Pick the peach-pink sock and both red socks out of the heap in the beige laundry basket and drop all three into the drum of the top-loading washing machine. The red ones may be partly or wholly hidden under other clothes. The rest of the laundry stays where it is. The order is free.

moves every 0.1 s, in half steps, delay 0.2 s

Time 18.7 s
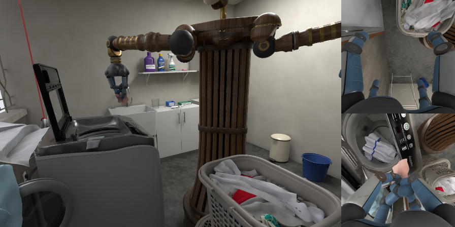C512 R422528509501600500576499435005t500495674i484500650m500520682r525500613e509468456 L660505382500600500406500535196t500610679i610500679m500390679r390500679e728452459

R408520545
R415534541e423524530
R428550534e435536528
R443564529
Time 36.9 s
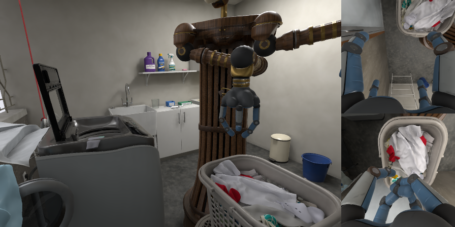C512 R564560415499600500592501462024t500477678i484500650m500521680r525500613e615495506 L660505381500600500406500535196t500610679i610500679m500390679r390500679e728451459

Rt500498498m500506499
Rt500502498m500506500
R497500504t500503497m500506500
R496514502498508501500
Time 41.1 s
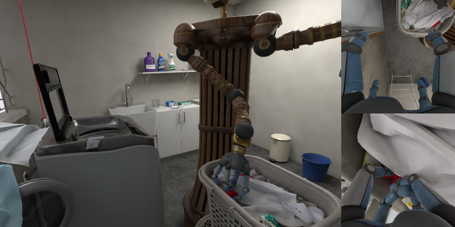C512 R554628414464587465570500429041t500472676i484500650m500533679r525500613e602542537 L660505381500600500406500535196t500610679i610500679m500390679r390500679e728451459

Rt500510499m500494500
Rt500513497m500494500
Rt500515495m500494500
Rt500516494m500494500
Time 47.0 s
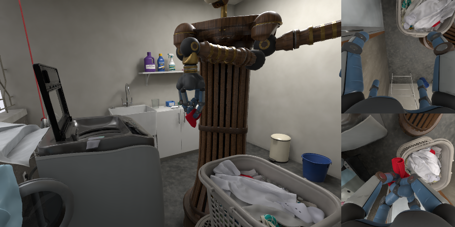C512 R521545445501600499576499435004t500495675i484500650m499519682r525500613e610487497 L660505381500600500406500535196t500610679i610500679m500390679r390500679e728451459

R411470554e449486448
R413470554
R413470554
R411472554
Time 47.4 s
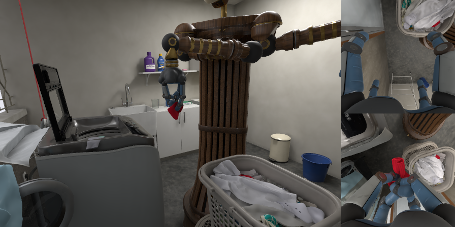C512 R499538458501600499576499435004t500495675i484500650m500519682r525500613e601478485 L660505381500600500406500535196t500610679i610500679m500390679r390500679e728451459

R410472553
R410476553
R409480555e413494452
R409482555e406498455
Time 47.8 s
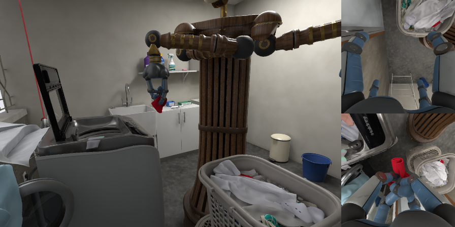C512 R480532469501600500576499435004t500495675i484500650m500519682r525500613e584474472 L660505381500600500406500535196t500610679i610500679m500390679r390500679e728451459

R409486555
R409490555
R408494556
R408496556
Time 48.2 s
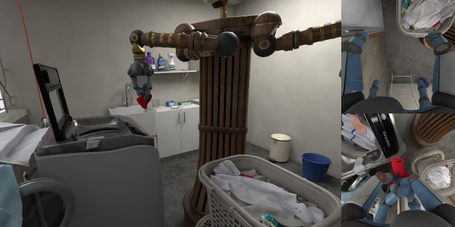C512 R463528480501600500576499435004t500495675i484500650m500519682r525500613e562472461 L660505381500600500406500535196t500610679i610500679m500390679r390500679e728451459

R409498555
R410498557e399504489
R410498557 Le496506493
R409500555
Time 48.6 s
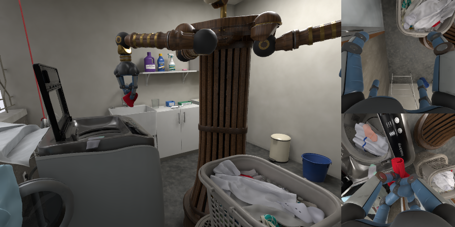C512 R440528493501600500576499435004t500495675i484500650m500519682r525500613e537469456 L660505381500600500406500535196t500610679i610500679m500390679r390500679e728451459

R409500555
R408498556
R409502558
R409506555
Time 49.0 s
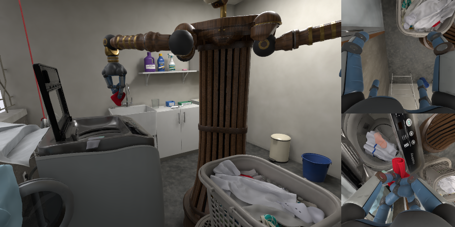C512 R420527505501600500576499435004t500495675i484500650m500519682r525500613e512468456 L660505381500600500406500535196t500610679i610500679m500390679r390500679e728452459

R411512554
R418528551
R426544544
R440558537
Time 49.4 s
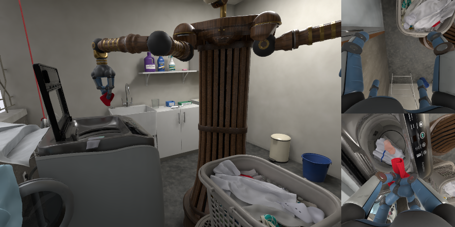C512 R400530517501600500576499435004t500495675i484500650m500519682r525500613e489467461 L660505381500600500406500535196t500610679i610500679m500390679r390500679e728452459

R454570529e465546519
R467578520e477556517
R478582514e490550510
R489586508e498548508
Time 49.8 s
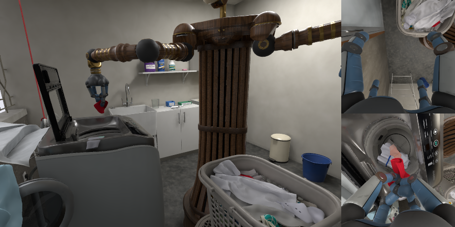C512 R388543524501600500576499435004t500495675i484500650m500519682r525500613e475473468 L660505382500600500406500535196t500610679i610500679m500390679r390500679e728452459

R495588507
R496586505
R496584505
R497576504
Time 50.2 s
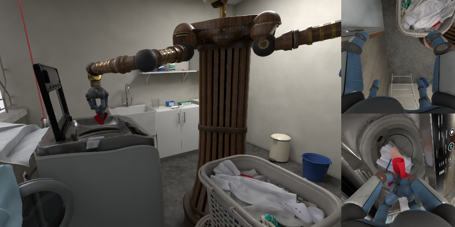C512 R385560525501600500576499435004t500495675i484500650m500519682r525500613e472484471 L660505381500600500406500535196t500610679i610500679m500390679r390500679e728452459

R498566505
R497552504
R497536504
R499518503
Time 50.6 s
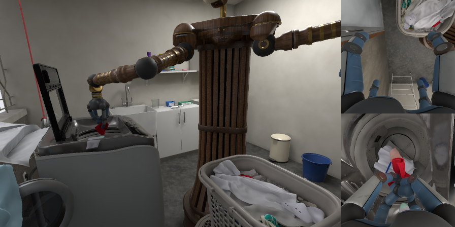C512 R384579526501600500576500435004t500495675i484500650m500519682r525500613e471493473 L660505381500600500406500535196t500610679i610500679m500390679r390500679e728452459

hold
hold
hold
hold
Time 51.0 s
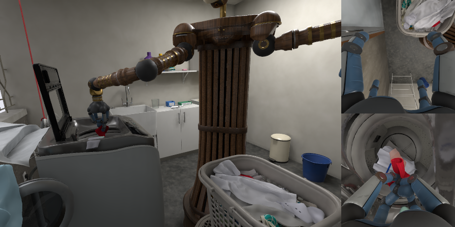C512 R384582526500600500576500435004t500495675i484500650m500519682r525500613e471495474 L660505381500600500406500535196t500610679i610500679m500390679r390500679e728452459

Rt500498500m500497497
Rt500490503m500506501
R499500503t500490503
Rt500490502m500506500
Rt500490502m500506500
Rt500490502m500506500
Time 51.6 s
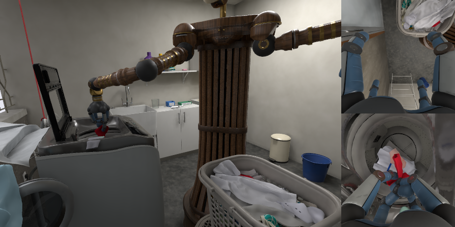C512 R384582526500600500576500435016t500487678i484500650m500522682r525500613e471495474 L660505381500600500406500535196t500610679i610500679m500390679r390500679e728452459

Rt500490502m500506500
Rt500490501m500506500
Rt500490501m500506500
Rt500490500m500506499
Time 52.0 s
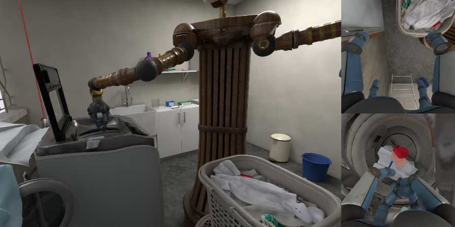C512 R384582526500600500576500435034t500475680i484500650m500529682r525500613e471495474 L660505381500600500406500535196t500610679i610500679m500390679r390500679e728452459

Rt500495499m500506499
Rt500499499m500503499
Rt500503497m500500498
Rt500504497
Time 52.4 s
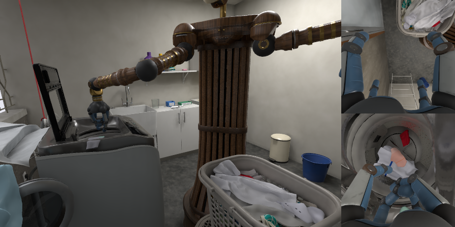C512 R384582526500600500576500435051t500464680i484500650m500535681r525500613e471495474 L660505381500600500406500535196t500610679i610500679m500390679r390500679e728452459

Rt500504497
Rt500504497
hold
hold
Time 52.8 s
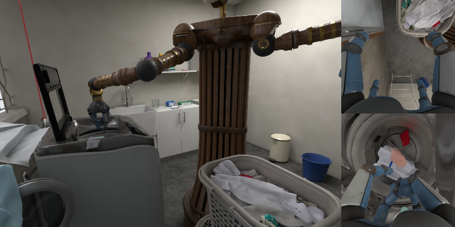C512 R384582526500600500576500435047t500468676i484500650m500535679r525500613e471495474 L660505381500600500406500535196t500610679i610500679m500390679r390500679e728452459

Re507516501
Re512536505
Rt500499501e514546509
Re516552512
Re515554515
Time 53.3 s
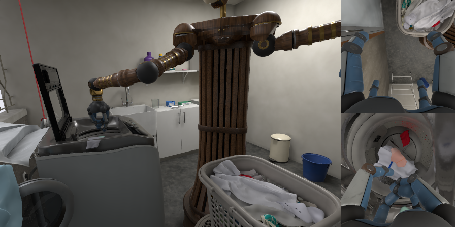C512 R384582526500600500576500435044t500471675i484500650m500535679r525500613e472499474 L660505381500600500406500535196t500610679i610500679m500390679r390500679e728452459

Re513552516
Re512550518
Re511550521
Re510548522
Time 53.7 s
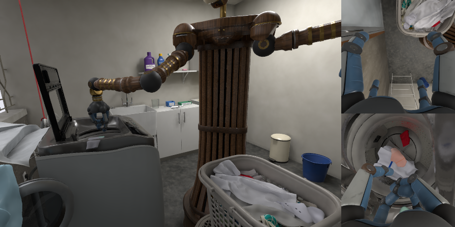C512 R384582526500600501576500435046t500470676i484500650m500535679r525500613e475510477 L660505381500600500406500535196t500610679i610500679m500390679r390500679e728452459

R499500503e507542521
R503482501e505510504
R507460501e502480487
R512436496498498501500e499454473
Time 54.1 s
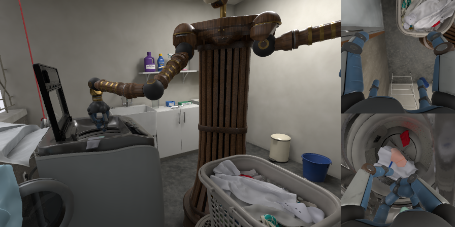C512 R384582526500600501576500435046t500470676i484500650m500535679r525500613e477521482 L660505381500600500406500535196t500610679i610500679m500390679r390500679e728452459

R516422496500496500500e500430462
R527412490e508408451
R540410485502496499500e522414452
R561422479e547416448
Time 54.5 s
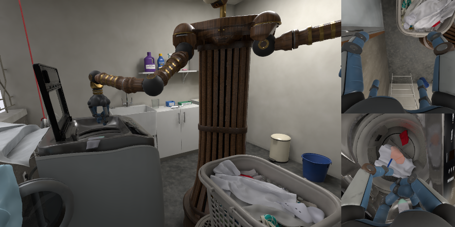C512 R386569525499600500577500436046t500470676i484500650m500535679r525500613e477511477 L660505381500600500406500535196t500610679i610500679m500390679r390500679e728452459

R578442472501496497500e568436450
R590466465501496497500
R596486464501496497500
R600498462e608512476
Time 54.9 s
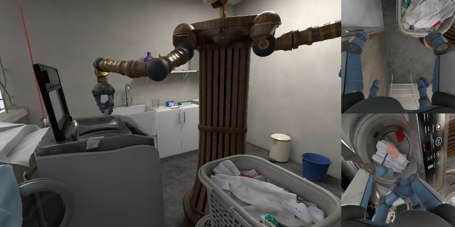C512 R399553520499600500579501438046t500470676i484500650m500535679r525500613e487494466 L660505381500600500406500535196t500610679i610500679m500390679r390500679e728452459

R600504462501496497500e611532488
R598506463e613526491
R598504463501496497500e615514495
R598504463e618506500
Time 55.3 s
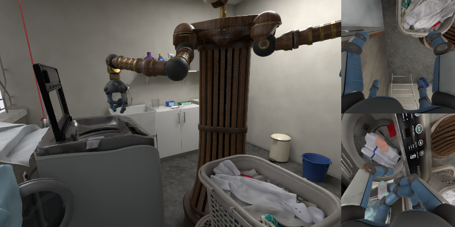C512 R421551511499600500580501440046t500470676i484500650m500535679r525500613e510496460 L660505381500600500406500535196t500610679i610500679m500390679r390500679e728452459

R598504463501498497500e619500506
R600504462501496497500e623498513
R600504462e625500521
R598504463499496498500e623496530
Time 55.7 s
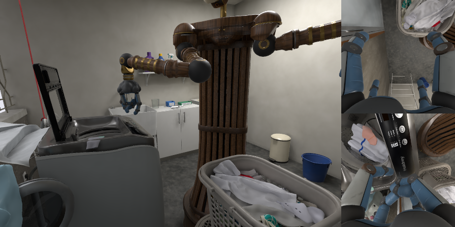C512 R443552502499600500581501442046t500470676i484500650m500535679r525500613e536498460 L660505381500600500406500535196t500610679i610500679m500390679r390500679e728452459

R598504463e623494539
R598506463501498497500e620492547
R596510464501496497500e615492554
R596514462501496497500e610494561
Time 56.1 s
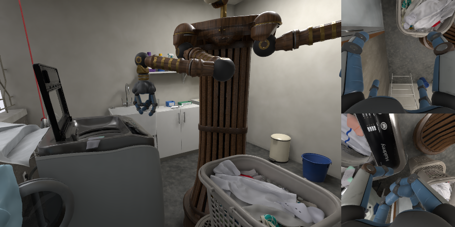C512 R465553493498600500583501444046t500470676i484500650m500535679r525500613e564498467 L660505381500600500406500535196t500610679i610500679m500390679r390500679e728452459

R596520462501496497500e604492567
R594524463503496496500e596492569
R594528463504498495500e585494570
R592532464504498495500e576494570
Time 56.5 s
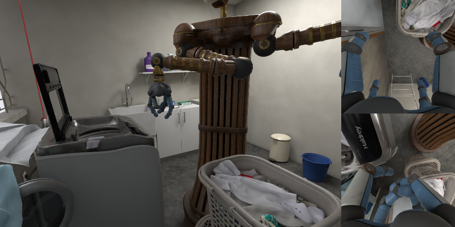C512 R487556484499600501584501446046t500470676i484500650m500535679r525500613e590497481 L660505381500600500406500535196t500610679i610500679m500390679r390500679e728452459

R590536465503496496500e566494569
R589538463503496496500e557492565
R590536465504496495500e549496562
R590536465504496495500e541514564
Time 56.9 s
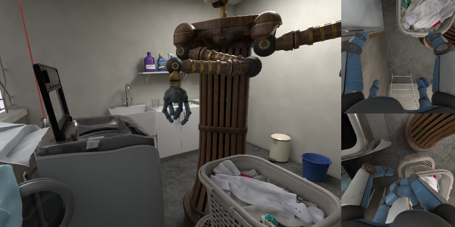C512 R508563476501600504585501448046t500470676i484500650m500535679r525500613e607496497 L660505381500600500406500535196t500610679i610500679m500390679r390500679e728452459

R590536465503496496500e535514561
R590536465503498496500e529514555
R590536465503498496500e521516548
R590538465503496496500e518506538
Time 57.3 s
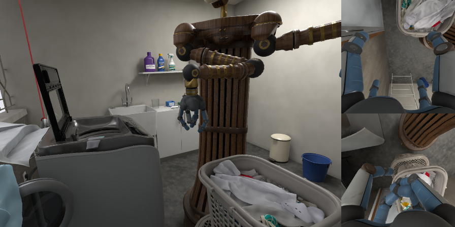C512 R528572467503600508587501451046t500470676i484500650m500535679r525500613e617498511 L660505381500600500406500535196t500610679i610500679m500390679r390500679e728452459

R590536465503496496500e515496528
R590536465504496495500e510496519
R590536465e509494516
R589536463503498496500e506496511
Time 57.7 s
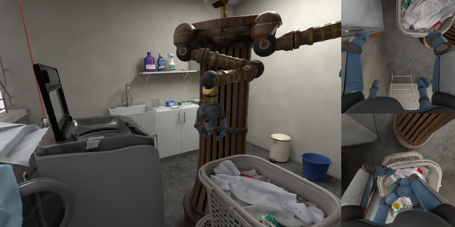C512 R549580459505599512588502453046t500470676i484500650m500535679r525500613e622499521 L660505381500600500406500535196t500610679i610500679m500390679r390500679e728452459

R590534465503496496500e502498504
R587534467503496496500e500500500
R583532469502498495500e497502495
R573528470502498495500
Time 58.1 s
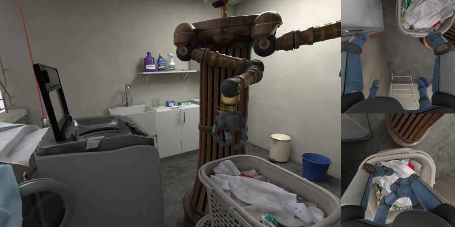C512 R570589451506599516589502455046t500470676i484500650m500535679r525500613e624498524 L660505381500600500406500535196t500610679i610500679m500390679r390500679e728452459

R561524474
R547518482499498498500
R535512488501498497500
R518506495
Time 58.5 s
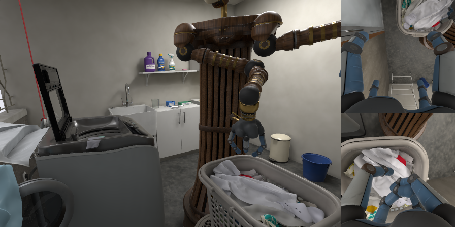C512 R587596444508598519590501456046t500470676i484500650m500535679r525500613e623499522 L660505381500600500406500535196t500610679i610500679m500390679r390500679e728452459

hold
hold
hold
hold
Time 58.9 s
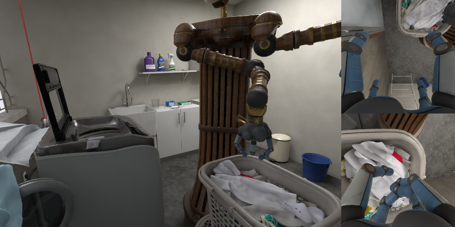C512 R592598442508598520590501457046t500470676i484500650m500535679r525500613e623498521 L660505381500600500406500535196t500610679i610500679m500390679r390500679e728452459

R499518507503498501500
R500538516507496501500
R498554522511494499500
R499562523512494501500e476542485
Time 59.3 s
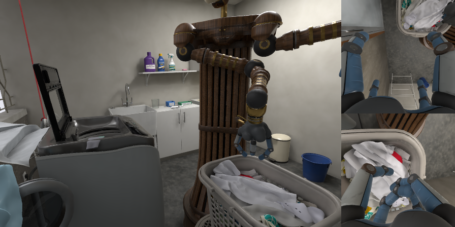C512 R592599442508598520591501458046t500470676i484500650m500535679r525500613e622499521 L660505381500600500406500535196t500610679i610500679m500390679r390500679e728452459

R501568527512494501500
R499570528513492500500
R500564525509494500500
R501556520
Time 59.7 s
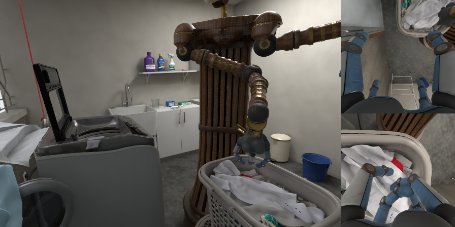C512 R592613447507595530592505462046t500470676i484500650m500535679r525500613e618507519 L660505381500600500406500535196t500610679i610500679m500390679r390500679e728452459

R501550518
R501544515
R500538513
R499532512e488522499
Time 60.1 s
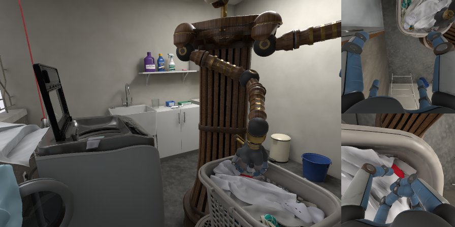C512 R592626452506594534593507465046t500470676i484500650m500535679r525500613e614513518 L660505381500600500406500535196t500610679i610500679m500390679r390500679e728452459

R501526511e489522501
R500524509
R499514507
hold
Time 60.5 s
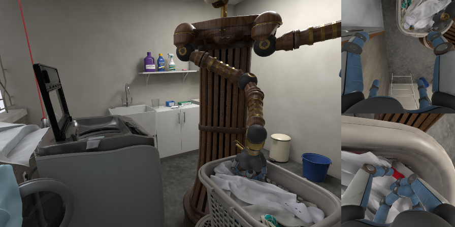C512 R593634454506594534593507465045t500470676i484500650m500535679r525500613e612518519 L660505381500600500406500535196t500610679i610500679m500390679r390500679e728452459

hold
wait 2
Rt500505504m500494500
hold
Rt500505504
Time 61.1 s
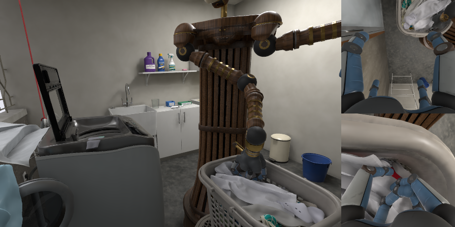C512 R593636454506594533593507465045t500470676i484500650m500535679r525500613e612519519 L660505381500600500406500535196t500610679i610500679m500390679r390500679e728452459

Rt500507502m500494501
Rt500510499m500494500
Rt500513497
Rt500516494m500494500
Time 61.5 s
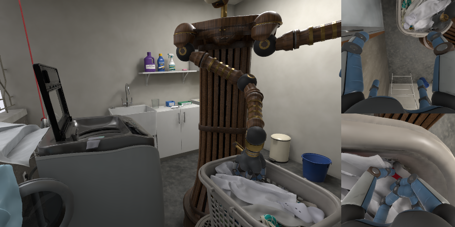C512 R593636454506594533593507465034t500476681i484500650m500530679r525500613e612519519 L660505381500600500406500535196t500610679i610500679m500390679r390500679e728452459

Rt500516493m500494500
Rt500512494m500494500
Rt500507496m500494499
Rm499494500
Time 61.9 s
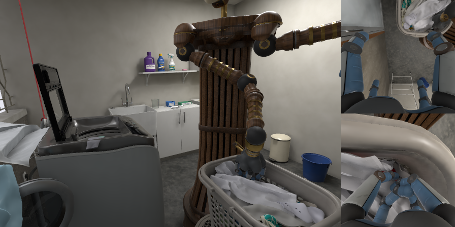C512 R593636454506594533593507465015t500490677i484500650m500525680r525500613e612519519 L660505381500600500406500535196t500610679i610500679m500390679r390500679e728452459

Rm499493499
Rm499492498
Rm499490496
R500498500m499489495
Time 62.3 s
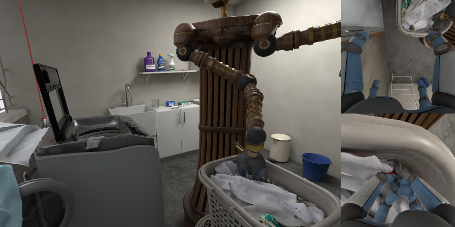C512 R593636454506594533593507465001t500499672i484500650m501519681r525500613e612519519 L660505381500600500406500535196t500610679i610500679m500390679r390500679e728452459

R503488496
R508474489m499489495
R513460482
R515452478m499489495
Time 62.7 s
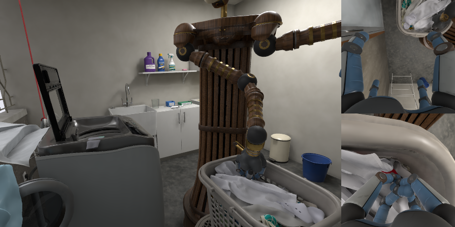C512 R593634454506594533593507465000t500498673i484500650m501517681r525500613e612518519 L660505381500600500406500535196t500610679i610500679m500390679r390500679e728452459

R515446478m499488494
R515444481
R511440483498500501500e509478495
R505434484496500500500
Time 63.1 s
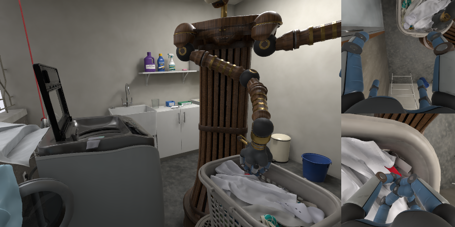C512 R596625449506594533593507465000t500497673i484500650m501517681r525500613e614512517 L660505381500600500406500535196t500610679i610500679m500390679r390500679e728452459

R502424487491498500500
R499412489488498502500
R494408494486500503500
R492408493484500504500e528462531
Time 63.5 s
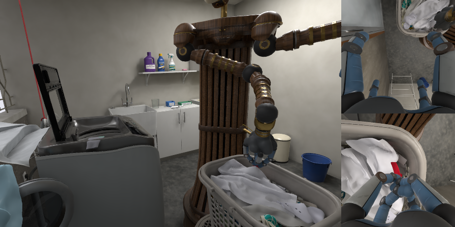C512 R598608444505596528594505465000t500497673i484500650m501516681r525500613e619505519 L660505381500600500406500535196t500610679i610500679m500390679r390500679e728452459

R490408494486500503500e521482534
R491406496486500503500e516492534
R491406496486498503500e514492531
R492408493486498503500m499488494e511492526
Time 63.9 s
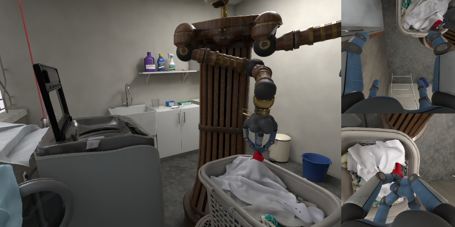C512 R596587442503599516593503464000t500497673i484500650m501516681r525500613e625497527 L660505381500600500406500535196t500610679i610500679m500390679r390500679e728452459

R492414493486500503500e509496520
R493422495488500504500e505504518
R492436498490500503500e501508511
R495452498492500502500e497510504
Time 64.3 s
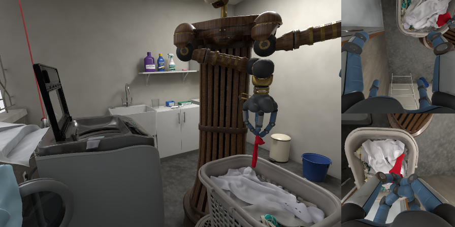C512 R595568440501600505594500465000t500497673i484500650m501516681r525500613e629495534 L660505381500600500406500535196t500610679i610500679m500390679r390500679e727452459

R496474500m499488493e496512500
hold
hold
Rm499488494
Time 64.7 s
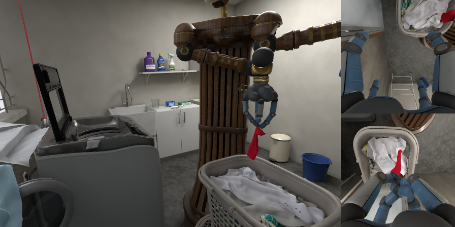C512 R594559439500600500594500465000t500497673i484500650m501516681r525500613e629497537 L660505381500600500406500535196t500610679i610500679m500390679r390500679e728451459

hold
hold
hold
hold
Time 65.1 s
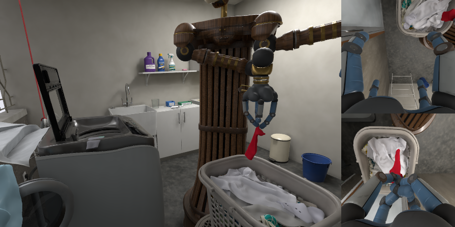C512 R594559439500600500593500465000t500497673i484500650m501516681r525500613e629497537 L660505381500600500406500535196t500610679i610500679m500390679r390500679e728451459

hold
R499498503m499487493
hold
hold
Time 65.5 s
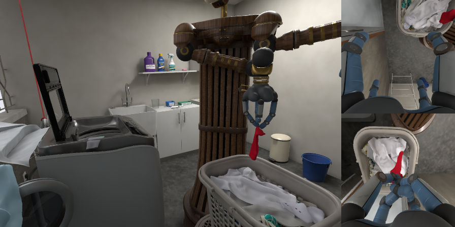C512 R594559439500600500594500465000t500497673i484500650m501516681r525500613e629497537 L660505381500600500406500535196t500610679i610500679m500390679r390500679e728451459

R479492511
R455486522
R438484529
R427480533
